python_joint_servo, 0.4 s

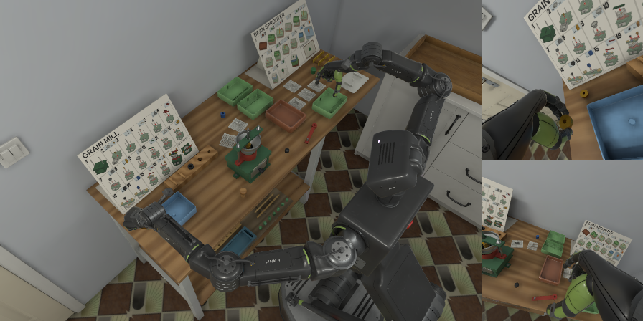R joints 144 71 -108 109 -82 81 -127, 438 -309 320, 4 25 -97, 98 -18 -1, 53, tips 15 0 125, 15 92 125, 7 44 74, -10 40 66, -21 39 60. L joints 97 54 -101 55 85 -52 19, 639 496 92, 0 0 -100, -97 -25 0, 20, tips 15 -29 124, 24 -64 125, 7 -62 125, -9 -41 57, -21 -40 52. Torso joints 336. Base. Camera -21 680 1287, 40 -43 -81, -75 -67 -1
right.servo_j([2.512, 1.241, -1.890, 1.897, -1.432, 1.422, -2.213])
right.gripper.move(0.053)
right.move_thumb(0.015, 0.000, 0.125)
right.move_index(0.015, 0.092, 0.125)
right.move_middle(0.007, 0.044, 0.074)
right.move_ring(-0.010, 0.040, 0.066)
right.move_little(-0.021, 0.039, 0.060)
left.servo_j([1.689, 0.947, -1.769, 0.961, 1.489, -0.905, 0.329])
left.gripper.move(0.020)
left.move_thumb(0.015, -0.029, 0.124)
left.move_index(0.024, -0.064, 0.125)
left.move_middle(0.007, -0.062, 0.125)
left.move_ring(-0.009, -0.041, 0.057)
left.move_little(-0.021, -0.040, 0.052)
torso.move(0.336)
base.move(0.000, 0.000, 0.000)

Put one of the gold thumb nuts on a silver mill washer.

right.servo_j([2.511, 1.242, -1.891, 1.898, -1.433, 1.421, -2.212])
right.move_thumb(0.015, 0.000, 0.124)
right.move_middle(0.007, 0.044, 0.075)
left.servo_j([1.880, 0.894, -1.772, 0.868, 1.544, -1.099, 0.239])
left.gripper.move(0.005)
left.move_thumb(0.017, -0.047, 0.118)
left.move_index(0.023, -0.055, 0.122)
left.move_middle(0.006, -0.053, 0.121)
left.move_ring(-0.010, -0.043, 0.056)
left.move_little(-0.021, -0.041, 0.052)
